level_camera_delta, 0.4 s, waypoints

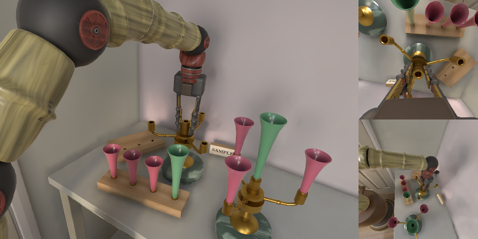R 47 391 697, -1 100 0, -97 -1 25, 31. Base. Camera 579, 3 47 88, 100 -7 0

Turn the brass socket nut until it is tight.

R500500499500500500515 B500500500
